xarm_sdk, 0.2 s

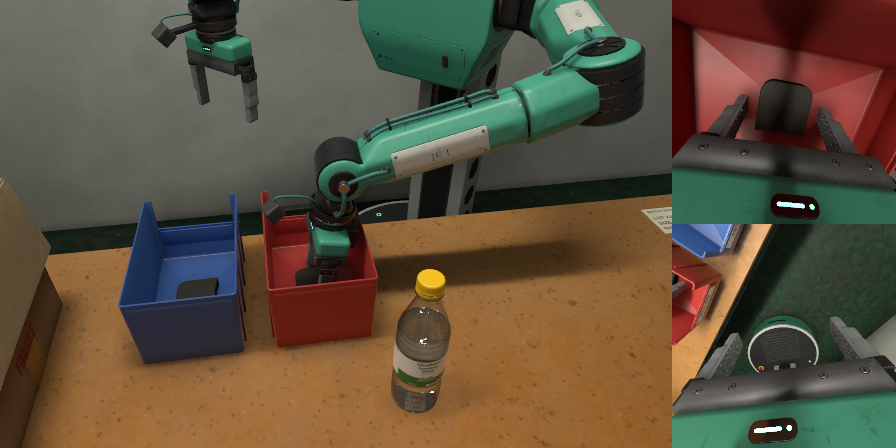R 615 -116 218, 0 0 -100, 0 -100 0, 110. L 710 152 25, 12 -14 -98, -70 -72 1, 86. Camera 1179 539 607, -63 -47 -61, -59 81 -1
right.set_servo_cartesian([615.4, -116.4, 218.3, 180.0, 0.1, 0.0])
right.set_gripper_position(850)
left.set_servo_cartesian([710.0, 152.1, 24.6, 179.4, -10.6, -44.1])
left.set_gripper_position(665)

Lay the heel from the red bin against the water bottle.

right.set_servo_cartesian([615.4, -116.3, 218.2, 180.0, 0.1, 0.0])
left.set_servo_cartesian([710.5, 152.3, 24.4, 179.4, -10.6, -44.1])
left.set_gripper_position(387)
